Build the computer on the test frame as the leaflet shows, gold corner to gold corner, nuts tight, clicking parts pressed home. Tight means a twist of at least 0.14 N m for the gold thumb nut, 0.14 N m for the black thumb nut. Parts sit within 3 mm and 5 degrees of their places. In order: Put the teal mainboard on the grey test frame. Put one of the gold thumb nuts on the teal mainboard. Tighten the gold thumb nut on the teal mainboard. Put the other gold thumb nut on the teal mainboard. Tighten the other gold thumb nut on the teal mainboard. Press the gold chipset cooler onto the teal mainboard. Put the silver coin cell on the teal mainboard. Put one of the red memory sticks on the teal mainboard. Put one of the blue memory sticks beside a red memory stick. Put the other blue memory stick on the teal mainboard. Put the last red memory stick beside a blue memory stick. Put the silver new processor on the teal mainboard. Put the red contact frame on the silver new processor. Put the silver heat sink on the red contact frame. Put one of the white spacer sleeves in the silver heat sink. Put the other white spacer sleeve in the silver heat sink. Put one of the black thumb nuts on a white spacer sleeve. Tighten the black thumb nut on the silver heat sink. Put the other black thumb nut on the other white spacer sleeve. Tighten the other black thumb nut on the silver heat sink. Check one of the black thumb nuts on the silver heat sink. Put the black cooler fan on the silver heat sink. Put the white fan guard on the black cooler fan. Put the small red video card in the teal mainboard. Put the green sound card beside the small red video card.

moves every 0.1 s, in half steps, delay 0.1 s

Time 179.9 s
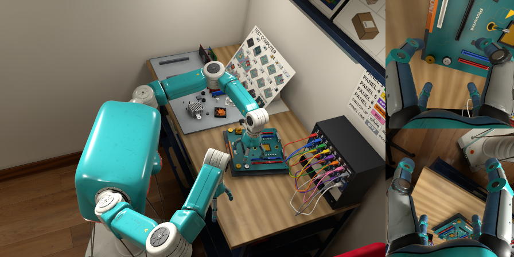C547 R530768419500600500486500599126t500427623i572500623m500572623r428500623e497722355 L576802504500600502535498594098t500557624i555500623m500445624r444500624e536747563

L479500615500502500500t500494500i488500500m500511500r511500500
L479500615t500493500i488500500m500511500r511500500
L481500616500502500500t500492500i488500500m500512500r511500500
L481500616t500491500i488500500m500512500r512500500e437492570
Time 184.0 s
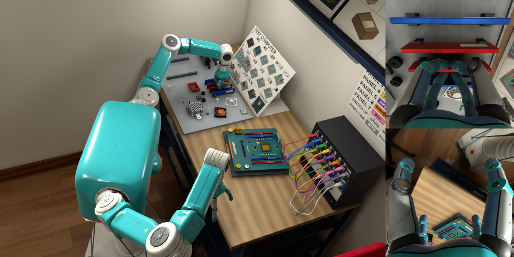C547 R530768419500600500486500599126t500427623i572500623m500572623r428500623e497722355 L555818626499600500542500591008t500510622i509500623m500489622r488500623e486750612

Lt500486491r524500484
hold
hold
L497472500
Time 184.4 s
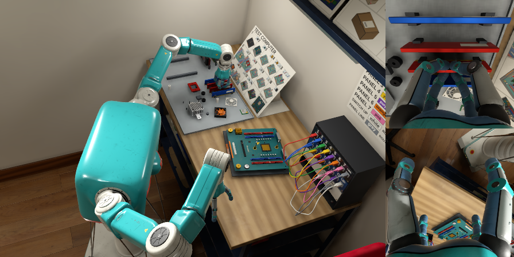C547 R530768419500600500486500599126t500427623i572500623m500572623r428500623e497722355 L555818626499600500542500591007t500509622i509500622m500489622r489500622e486750612

L499448499
L500434497
L504432487499502501500t500491495i484500490m500516490r517500490
L514442457
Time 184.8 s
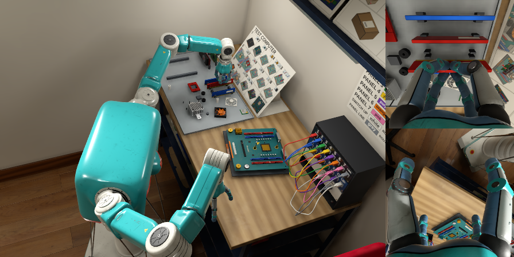C547 R530768419500600500486500599126t500427623i572500623m500572623r428500623e497722355 L555807625499600500542500591007t500509622i509500622m500489622r489500622e485748612

L526456425500504500500e518486490
L535474402500506500500
L539486389500506500500
L538494388500506500500
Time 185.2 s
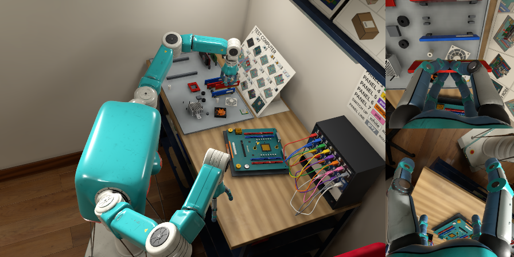C547 R530768419500600500486500599126t500427623i572500623m500572623r428500623e497722355 L562800608499600500545500589007t500509622i509500622m500489622r489500622e489746610

L539490387500508500500
L539490387500508500500
L539492387500506500500
L540492388499506499500
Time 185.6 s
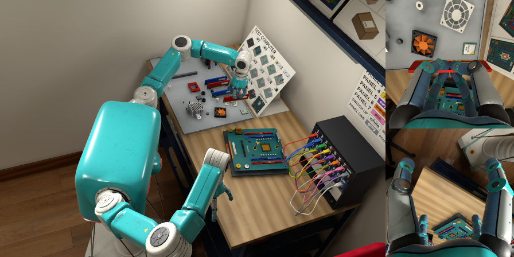C547 R530768419500600500486500599126t500427623i572500623m500572623r428500623e497722355 L571799583499600501550500587007t500509622i509500622m500489622r489500622e501746605

L539492387499506499500
L538492388500506500500e568496443
L538490388500506500500
L538490388499506499500
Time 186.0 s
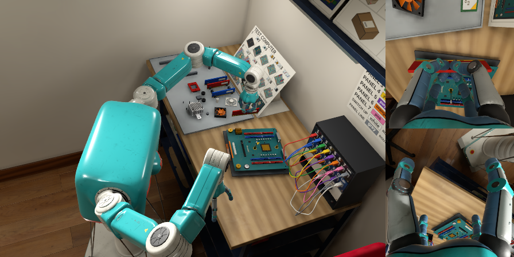C547 R530768419500600500486500599126t500427623i572500623m500572623r428500623e497722355 L580797558499600501554499584007t500509622i509500622m500489622r489500622e516746594

L538492388499506499500
L538492388500508500500
L538492388500508500500
L538492388499506499500
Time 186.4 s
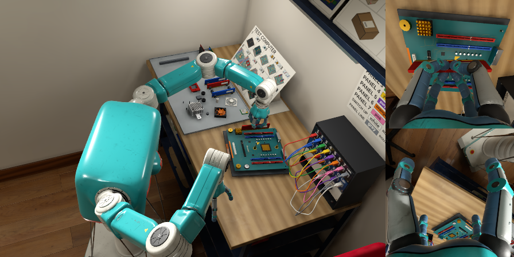C547 R530768419500600500486500599126t500427623i572500623m500572623r428500623e497722355 L589796533499600501558500581007t500509622i509500622m500489622r489500622e530747577

L538492388500506497500
L536496389501506499500
L532506399500506500500t500490494i482499489m499518489r518499489
L522528432i482499489m499518489r518499489
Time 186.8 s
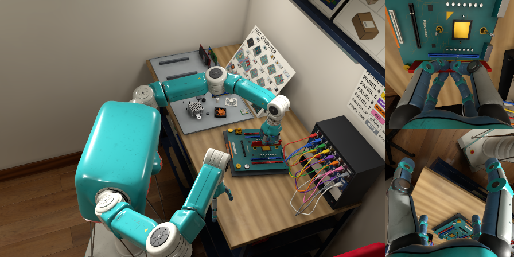C547 R530768419500600500486500599126t500427623i572500623m500572623r428500623e497722355 L598796508499600502562499579007t500509622i509500622m500489622r489500622e539748553

L513548465500502497500t500491495i484499490m499516490r517499490
L504554487i484499490m499516490r517499490
L500544497i484499490m499516490r517499490
L497524500500500500500m499516490r517499490
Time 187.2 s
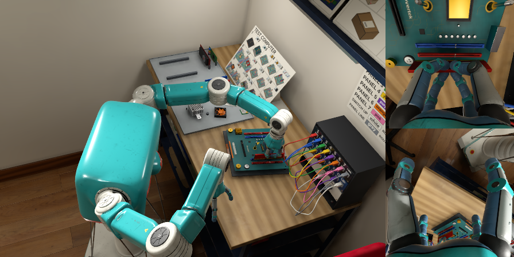C547 R530768419500600500486500599126t500427623i572500623m500572623r428500623e497722355 L601806501500600501563499578007t500509622i509500622m500489622r489500622e542754542

Lm499516490r517499490
Lm499516490r517499490
Li484499489m499516490r517499490
L499498501i484499489m499516490r517499490
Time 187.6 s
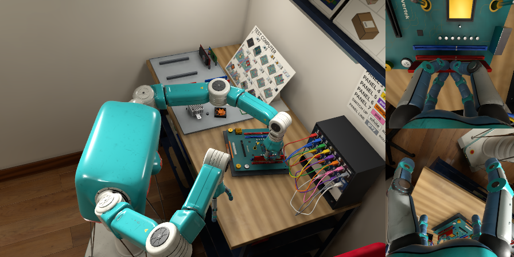C547 R530768419500600500486500599126t500427623i572500623m500572623r428500623e497722355 L601808501500600501563499578007t500509622i509500622m500489622r489500622e542755542

L497506500501502499500i484499490m499516490r517499490
L499512499i484499490m498516490r517499490
L499514499i484499490m498516490r517499490
L499512499i484499490m498516490r517499490
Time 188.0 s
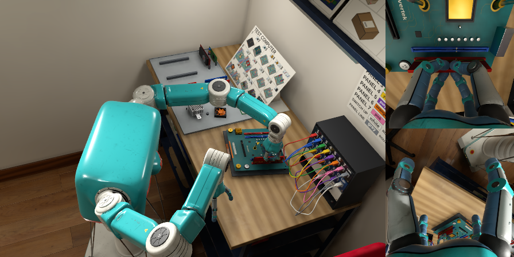C547 R530768419500600500486500599126t500427623i572500623m500572623r428500623e497722355 L601810501500600502564498577007t500509622i509500622m500489622r489500622e542756543

Li484499490m498516490r517499490
Lt500490494i483499489m498518489r518499489
Lt500488492i480499487m498520487r520499487
L499502501t500487491i478499485m498522485r523499485
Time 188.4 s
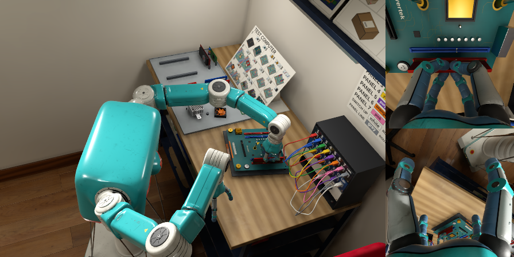C547 R530768419500600500486500599126t500427623i572500623m500572623r428500623e497722355 L601811501500600502564498577007t500509622i509500622m500489622r489500622e542757543

Lt500486491i477499484m498523484r524499484
L499504501i477499484m498523484r524499484
L499508501i477499484m498523484r524499484
L499516501i477499484m498523484r524499484
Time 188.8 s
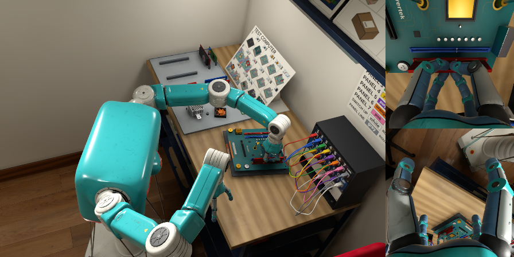C547 R530768419500600500486500599126t500427623i572500623m500572623r428500623e497722355 L601811501501600502564498577006t500509621i509500622m500489622r489500622e542757543

L499522501i477499484m498523484r523499484
L500528503i477499485m498523485r523499485
L500528503
hold
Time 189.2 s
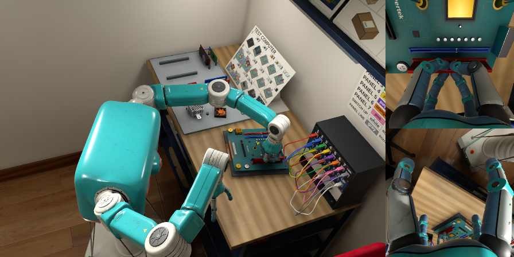C547 R530768419500600500486500599126t500427623i572500623m500572623r428500623e497722355 L601812501501600501564498577006t500509621i509500622m500489622r489500622e542757543

L499520501
L499512501
L499504501
L499496501
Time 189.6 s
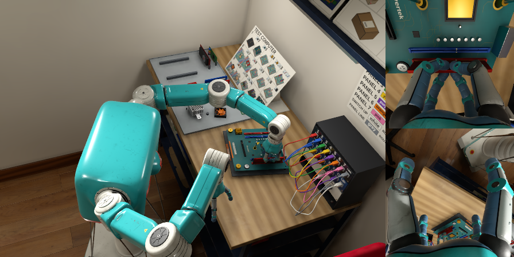C547 R530768419500600500486500599126t500427623i572500623m500572623r428500623e497722355 L601812501501600502564498577006t500509621i509500622m500489622r489500622e542757543

L499494501
L499494501500500500500t500488492i479500486m500520487r521500486
Lt500491495i483500490m500516491r517500490
Lt500490494i482500489m500517489r518500489
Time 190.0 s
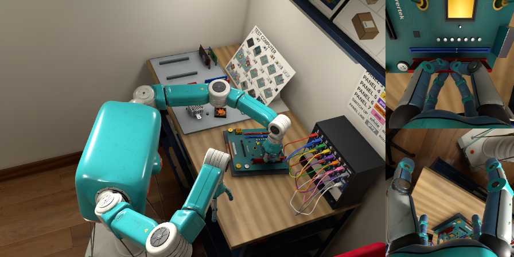C547 R530768419500600500486500599126t500427623i572500623m500572623r428500623e497722355 L601812501500600502564499577007t500509621i509500622m500489622r489500622e542757543

Lt500491495i485500491m500515491r516500491
Lt500496498i494500497m500506497r506500497
Lt500501500i501500500m500499500r499500500
Lt500502500i502500500m500498500r498500500
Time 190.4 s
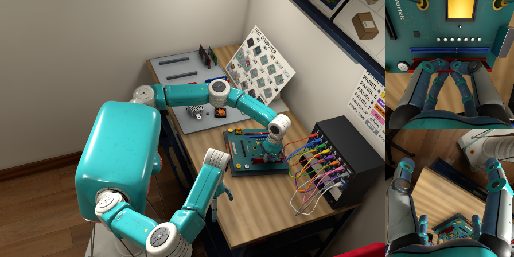C547 R530768419500600500486500599126t500427623i572500623m500572623r428500623e497722355 L601811501500600502564499577008t500510622i510500623m500488622r488500623e542757543

hold
hold
hold
hold
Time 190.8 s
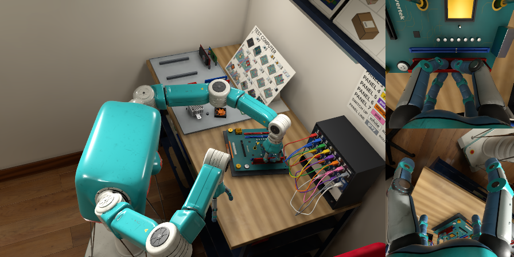C547 R530768419500600500486500599126t500427623i572500623m500572623r428500623e497722355 L601811501500600502564499577012t500512622i512500623m500486623r486500623e542757543

L497474500t500505500i507500500m500496500r496500500
L497450503t500508501i508500500m500494500r494500500
L490438518t500506501
L483442540500498500500i503500500m500497500r497500500
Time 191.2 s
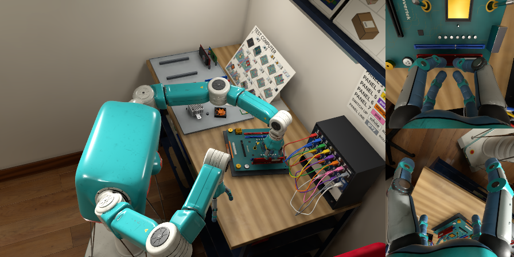C547 R530768419500600500486500599126t500427623i572500623m500572623r428500623e497722355 L601805501500600502564498577022t500517623i517500623m500482623r482500623e542754542

L475464571500496500500r499500500
L465492598499494501500
L461508611499492501500
L460510612500492500500
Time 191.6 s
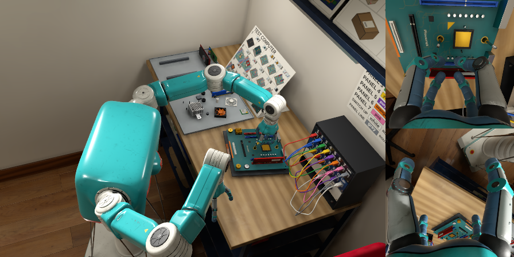C547 R530768419500600500486500599126t500427623i572500623m500572623r428500623e497722355 L594799519500600501561499579025t500519623i519500623m500480623r481500623e538749559

L458508611500494500500e451490598
L458508611499494501500e445490589
L460508609500492503500e447502580
L461508611501492501500e445506572
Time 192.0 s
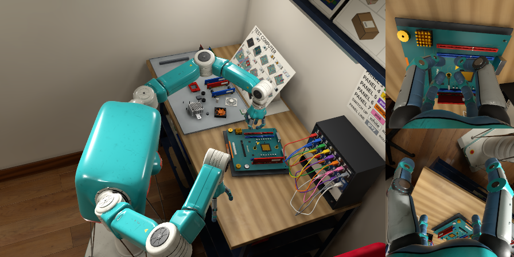C547 R530768419500600500486500599126t500427623i572500623m500572623r428500623e497722355 L585802543500600501556499583025t500519623i519500623m500480623r481500623e527748582

L461508611500494500500e438500568
L458508611500494500500e437500561
L458508611500492500500e435498554
L460510609500492500500
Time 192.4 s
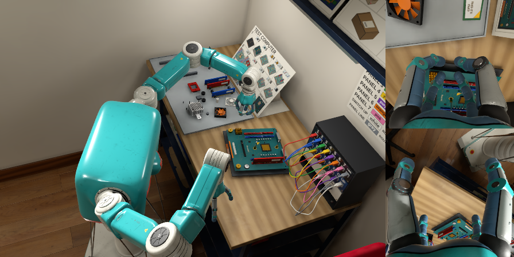C547 R530768419500600500486500599126t500427623i572500623m500572623r428500623e497722355 L576804568500600501552499586025t500519623i519500623m500480623r481500623e513748597

L460508612501494501500
L460508612501494501500
L460508609500492500500
L460508609500492500500
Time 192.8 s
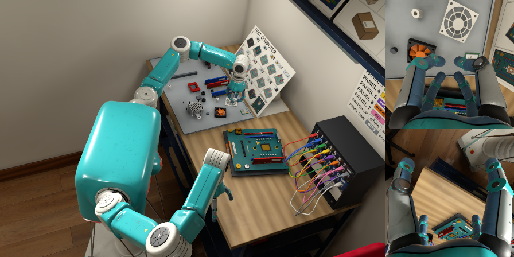C547 R530768419500600500486500599126t500427623i572500623m500572623r428500623e497722355 L568807592499600501547500588025t500519623i519500623m500480623r481500623e499748606

L461508605500494500500
L464510596500494500500
L474516569
L483522543
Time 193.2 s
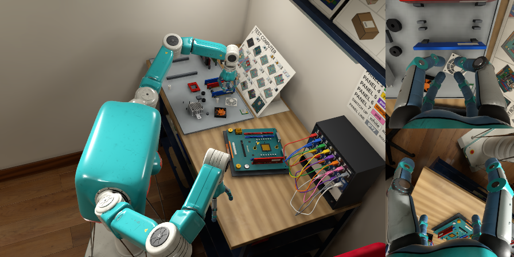C547 R530768419500600500486500599126t500427623i572500623m500572623r428500623e497722355 L560810614499600500543500590025t500519623i519500623m500480623r481500623e489748611

L493514518
L497502506501498501500
hold
hold
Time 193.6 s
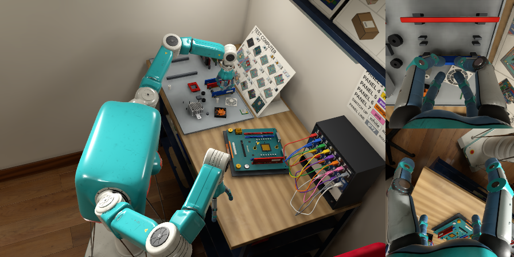C547 R530768419500600500486500599126t500427623i572500623m500572623r428500623e497722355 L558813618498600501542500591025t500519623i519500623m500480623r481500623e488749611

hold
L499498499
L499506499
L499518499
L500524500
